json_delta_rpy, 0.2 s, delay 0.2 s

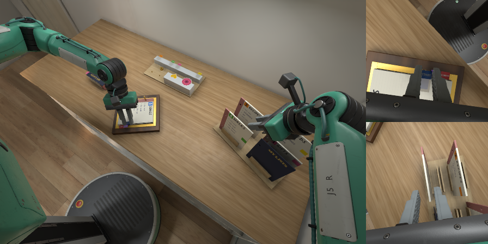R 661 -312 210, 7 51 -86, 99 -15 0, 24. L 416 70 63, -27 -31 -91, -75 66 -1, 18. Base. Camera 344 -337 659, 33 36 -87, 70 -71 -3

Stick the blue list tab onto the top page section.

{"right": {"position": {"x": 1.1, "y": 1.2, "z": -23.5}}, "left": {"position": {"x": 0.0, "y": -0.9, "z": -5.7}, "rotation": {"roll": 0.5, "pitch": 0.2, "yaw": 0.0}, "grip": 0.15}}
